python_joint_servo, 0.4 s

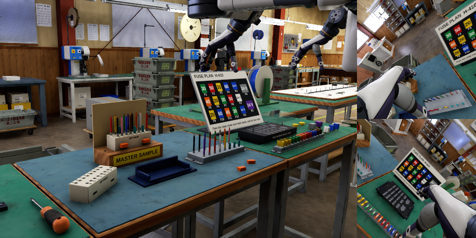R joints 10 139 -50 130 -35 3 154, 357 -471 322, 0 0 -100, 100 0 0, 96, tips 15 -12 123, 21 106 124, 4 106 125, -13 107 122, -28 104 102. L joints 88 10 -88 98 -129 90 -93, 548 -67 319, 0 0 -100, -100 0 0, 96, tips 15 12 123, 21 -106 124, 4 -106 125, -13 -107 122, -28 -104 102. Torso joints 814. Base. Camera -24 963 372, 58 -79 -20, -80 -59 2
right.servo_j([0.168, 2.418, -0.873, 2.261, -0.608, 0.046, 2.681])
right.gripper.move(0.096)
right.move_thumb(0.015, -0.012, 0.123)
right.move_index(0.021, 0.106, 0.124)
right.move_middle(0.004, 0.106, 0.125)
right.move_ring(-0.013, 0.107, 0.122)
right.move_little(-0.028, 0.104, 0.102)
left.servo_j([1.533, 0.181, -1.530, 1.705, -2.248, 1.573, -1.631])
left.gripper.move(0.096)
left.move_thumb(0.015, 0.012, 0.123)
left.move_index(0.021, -0.106, 0.124)
left.move_middle(0.004, -0.106, 0.125)
left.move_ring(-0.013, -0.107, 0.122)
left.move_little(-0.028, -0.104, 0.102)
torso.move(0.814)
base.move(0.000, 0.000, 0.000)

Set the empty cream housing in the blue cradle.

right.servo_j([0.166, 2.421, -0.871, 2.263, -0.606, 0.043, 2.682])
left.servo_j([1.509, 0.294, -1.553, 1.775, -2.274, 1.542, -1.626])
left.gripper.move(0.089)
left.move_thumb(0.015, 0.000, 0.126)
left.move_index(0.021, -0.100, 0.127)
left.move_middle(0.004, -0.102, 0.126)
left.move_ring(-0.013, -0.100, 0.122)
left.move_little(-0.028, -0.100, 0.104)
